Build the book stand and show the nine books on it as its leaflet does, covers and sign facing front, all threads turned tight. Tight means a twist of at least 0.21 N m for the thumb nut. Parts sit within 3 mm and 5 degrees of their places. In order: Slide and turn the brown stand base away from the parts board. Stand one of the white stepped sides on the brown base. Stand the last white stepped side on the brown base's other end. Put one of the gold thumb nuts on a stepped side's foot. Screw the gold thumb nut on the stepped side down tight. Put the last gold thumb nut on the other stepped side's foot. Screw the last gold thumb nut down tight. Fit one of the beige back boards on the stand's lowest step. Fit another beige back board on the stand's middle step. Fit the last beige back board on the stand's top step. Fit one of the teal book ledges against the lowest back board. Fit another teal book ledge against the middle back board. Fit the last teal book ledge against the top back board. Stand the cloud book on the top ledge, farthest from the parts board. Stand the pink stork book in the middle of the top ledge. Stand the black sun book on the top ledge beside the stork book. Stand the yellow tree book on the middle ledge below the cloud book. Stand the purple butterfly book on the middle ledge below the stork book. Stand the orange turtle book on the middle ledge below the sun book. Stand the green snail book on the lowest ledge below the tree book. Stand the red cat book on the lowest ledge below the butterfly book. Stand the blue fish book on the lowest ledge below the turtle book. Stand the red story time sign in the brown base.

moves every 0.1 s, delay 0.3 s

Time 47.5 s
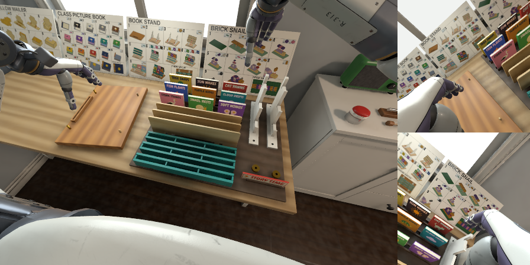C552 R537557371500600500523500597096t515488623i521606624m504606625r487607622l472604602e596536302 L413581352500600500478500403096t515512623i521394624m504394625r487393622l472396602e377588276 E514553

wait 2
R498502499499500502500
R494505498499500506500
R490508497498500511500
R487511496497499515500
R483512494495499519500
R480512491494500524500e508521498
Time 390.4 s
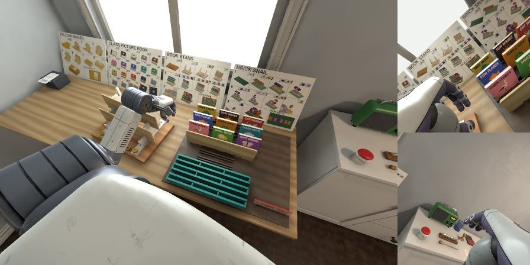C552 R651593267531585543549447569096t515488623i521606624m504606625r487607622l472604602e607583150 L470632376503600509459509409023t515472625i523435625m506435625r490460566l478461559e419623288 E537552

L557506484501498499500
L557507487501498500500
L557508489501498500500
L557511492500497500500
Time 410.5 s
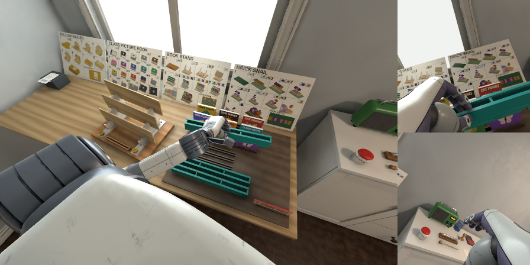C552 R651593267531585543549447569096t515488623i521606624m504606625r487607622l472604602e607583150 L529630357549584525483537409005t515462624i523442625m506442625r490457556l478458551e427626291 E537552

L481488553501502500500
L469488547
L459488540501501500500
L451488530500501499500
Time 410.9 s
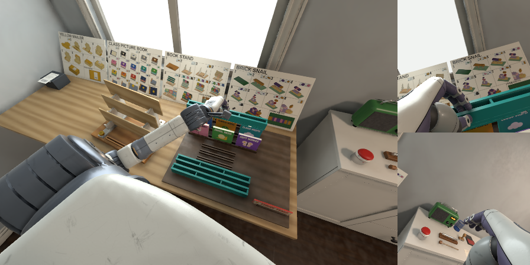C552 R651593267531585543549447569096t515488623i521606624m504606625r487607622l472604602e607583150 L528625379550584523481537409005t514462624i524443625m506442625r490457556l478458551e429620308 E537552

L446488523500502500500
L444488515
L443488510e451451493
L442488505e453448488
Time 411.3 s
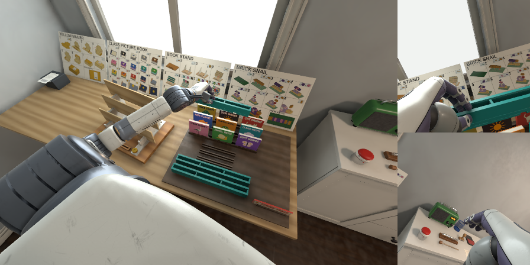C552 R651593267531585543549447569096t515488623i521606624m504606625r487607622l472604602e607583150 L512621394550584522479537409004t514462624i524443625m506442625r490457556l478458551e416608316 E537552

L443488502500501500500t501482493i499504499m500512494e460455482
L444488499500502500500e469473473
L443488498e474481468
L442488496e476480467
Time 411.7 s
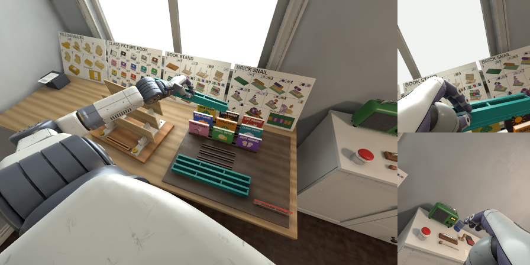C552 R651593267531585543549447569096t515488623i521606624m504606625r487607622l472604602e607583150 L489616398550584522478537410001t515460624i523446623m506442625r490457556l478458551e397589313 E537552

L441488495e482490465
L441488494500501500500e488505462
L442487492e497522462
L442488490e502526465
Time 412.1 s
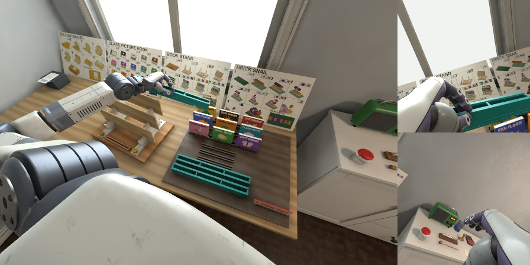C552 R651593267531585543549447569096t515488623i521606624m504606625r487607622l472604602e607583150 L466612396551584521476537410001t515460624i523446624m507441625r490457556l478458551e386579301 E537552

L443488489500501500500
L443489489
L444492488
L443496487500501501500
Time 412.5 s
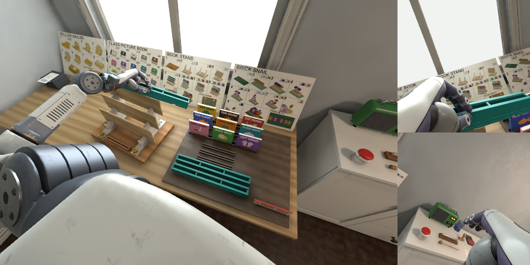C552 R651592267531585543549447569096t515488623i521606624m504606625r487607622l472604602e607583150 L443607393551583521476537410001t515460624i523446624m507441625r490457556l478458551e384585286 E537552

L443502486
L445510486500501500500
L450521487e503507492
L458534489e505509495
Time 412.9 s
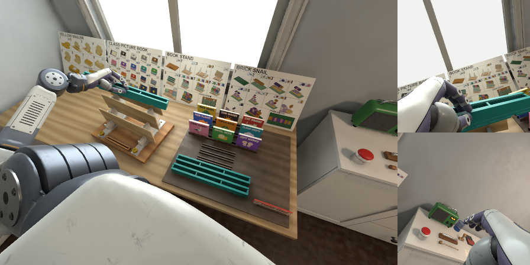C552 R651593267531585543549447569096t515488623i521606624m504606625r487607622l472604602e607583150 L420604387551584521475537411001t515460624i523446624m507441625r490457556l478458551e385590278 E537552

L469545492e508513498
L481554495e512519501
L491556497t499483493i500504499m499513494e513520504
L497557498e514520506
